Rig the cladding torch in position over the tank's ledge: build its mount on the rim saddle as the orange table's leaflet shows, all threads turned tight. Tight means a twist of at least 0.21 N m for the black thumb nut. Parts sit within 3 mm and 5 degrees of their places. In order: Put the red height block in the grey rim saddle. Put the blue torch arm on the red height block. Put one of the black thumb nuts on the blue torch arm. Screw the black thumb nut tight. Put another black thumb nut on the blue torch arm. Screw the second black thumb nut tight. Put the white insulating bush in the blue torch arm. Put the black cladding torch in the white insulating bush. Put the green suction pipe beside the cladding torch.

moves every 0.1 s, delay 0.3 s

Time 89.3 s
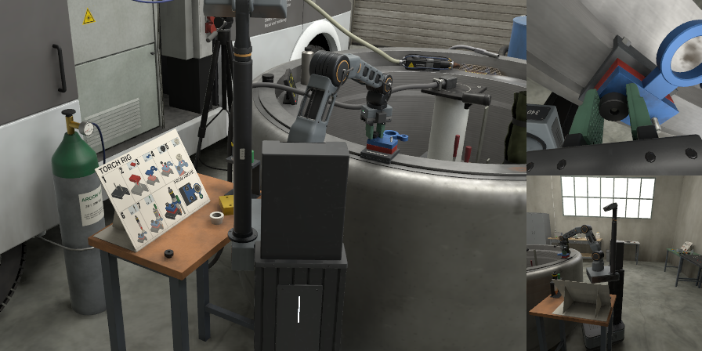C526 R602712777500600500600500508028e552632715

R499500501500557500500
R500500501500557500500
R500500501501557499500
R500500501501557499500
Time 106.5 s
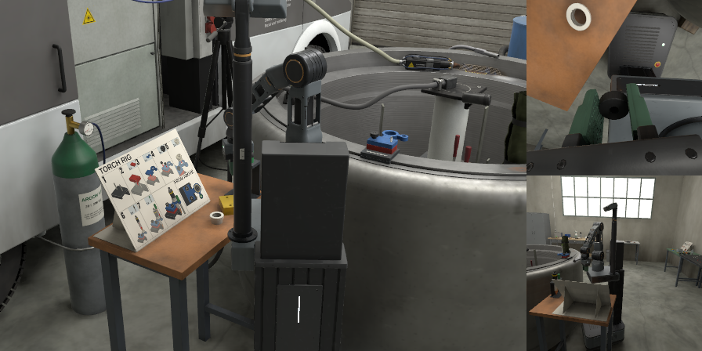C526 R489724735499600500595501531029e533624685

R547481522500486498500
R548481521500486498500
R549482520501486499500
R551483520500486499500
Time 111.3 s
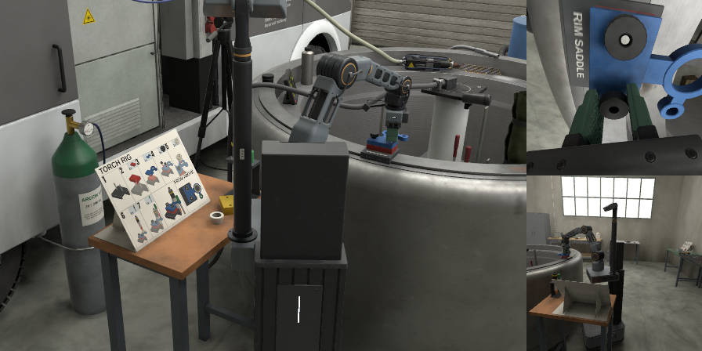C526 R616710769499600500541500591029e557634713

R500501500500556500500
R500501501500555500500
R500501501500555500500
R500501501500555499500
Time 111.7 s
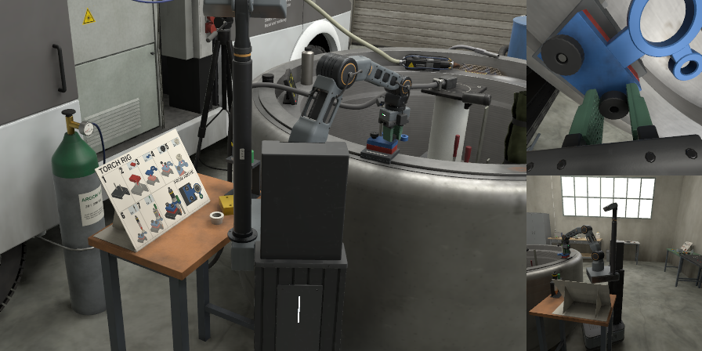C526 R615710768499600500594501534029e557634713

R500501501500555500500
R500501501500555500500
R500501501500555500500
R500501501500555500500
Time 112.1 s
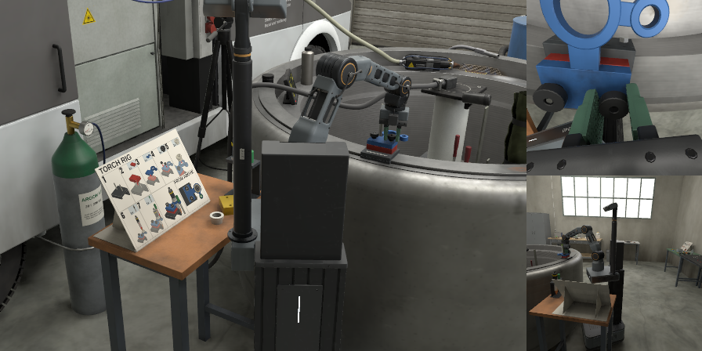C526 R615710768500600501589500455029e557633713

R500501501500555499500
R501501501500555499500
R501501501500554500500
R501501501501554500500
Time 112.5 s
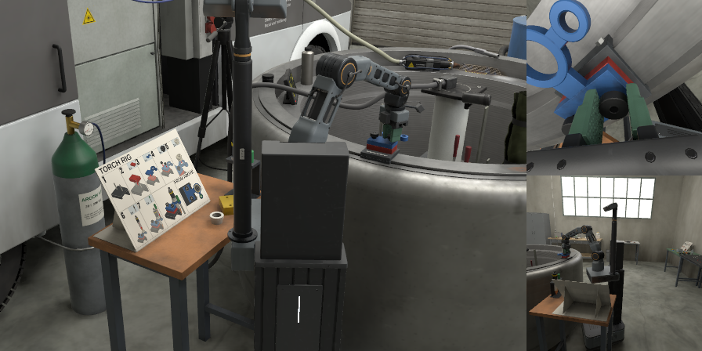C526 R615710769500600501530501404029e557633713

R501500501501555500500
R501500501500555500500
R501500501500555500500
R501500501500555499500
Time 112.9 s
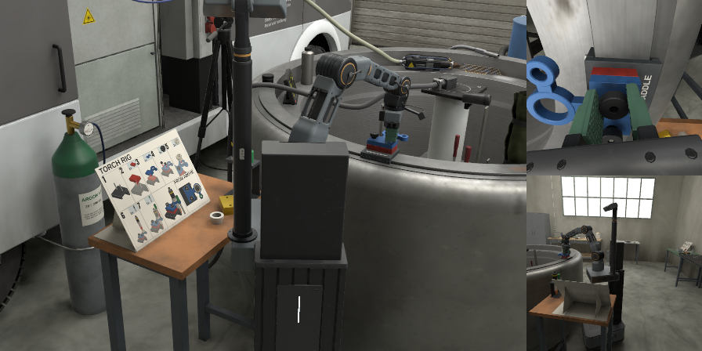C526 R615710769500600500452500412029e557634713

R501500501500555499500
R501500500501554500500
R501500500501555499500
R501500500500552499510
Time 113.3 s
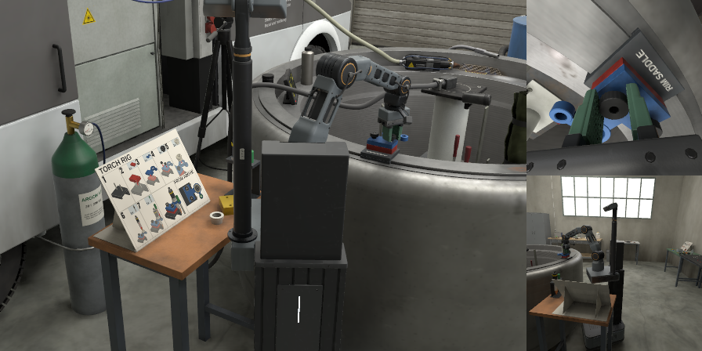C526 R615710769500600500404500474029e557634714

R501500500500537500508
R501500500500519500500
hold
R500500500500502500500
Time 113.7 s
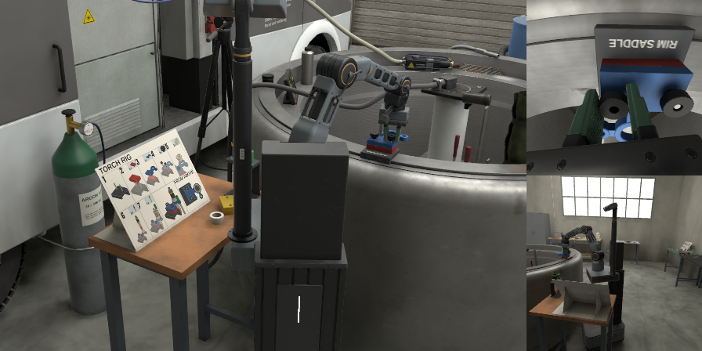C526 R615711769500600500412500547029e557634714

hold
hold
hold
hold
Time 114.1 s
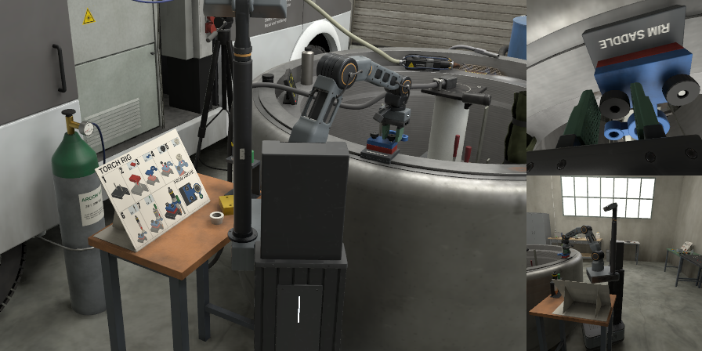C526 R616711769500600500418500557037e557634714

R500500500500477500500
R500500500500454500500
R500500500500444500500
R500500500500443500500
R500500500500443500500
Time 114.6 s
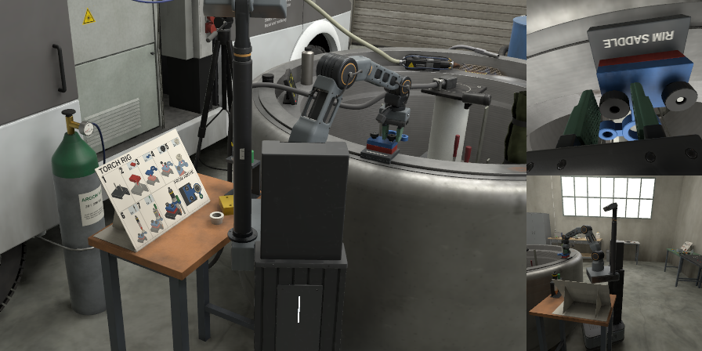C526 R616711769500600500404500527037e557634714

R500500500500443500500
R500500500500443500500
R500500500500443500500
R500500500500443500500
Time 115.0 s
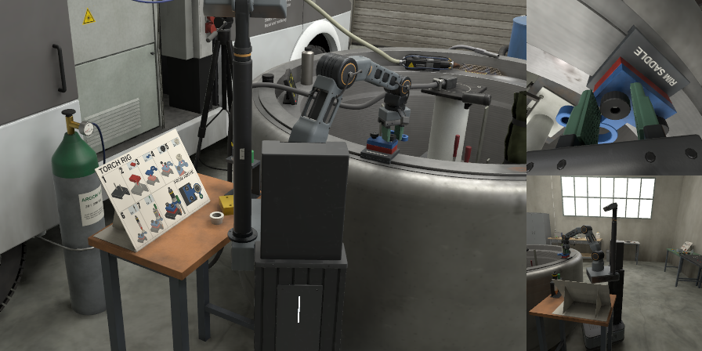C526 R616711769500600500415500447037e557634714

R500500500500443500500
R500500500500444500500
R500500500500444500500
R500500500500444500500
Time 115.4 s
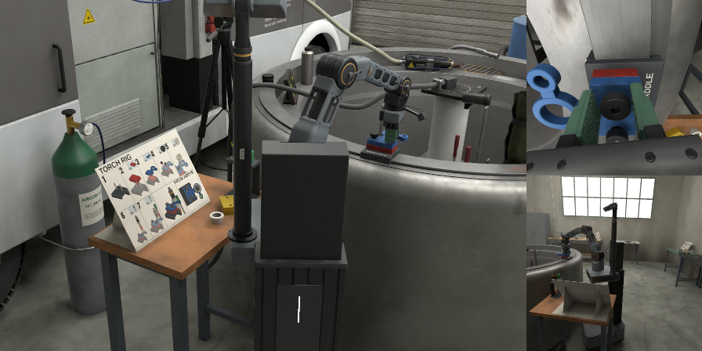C526 R616711769500600501482501402037e557634713

R500500500499444500500
R500500500499444500500
R499500500500443500500
R499500500500443500500
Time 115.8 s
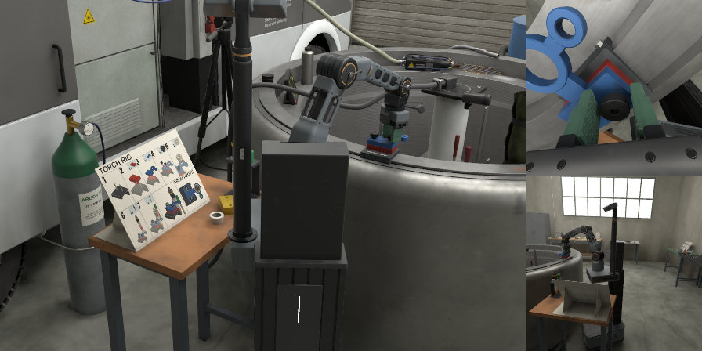C526 R616711769500600501560501420037e557634713

R500500500500443500500
R500500500500444500500
R500500500500444500500
R500499500500443500500
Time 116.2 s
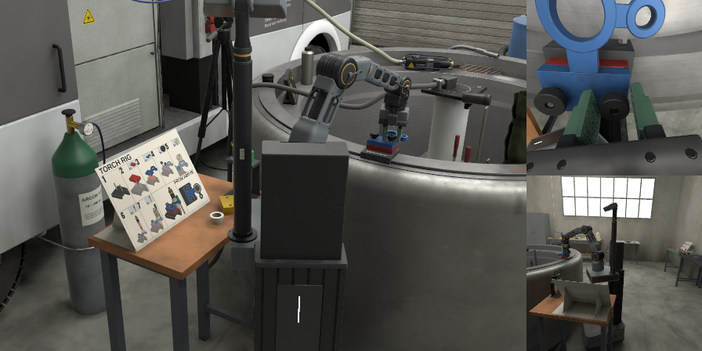C526 R615711769500600501600500490037e557634713

R500500500500444500500
R500500500500444500500
R500500499500443500500
R500500500500443500500
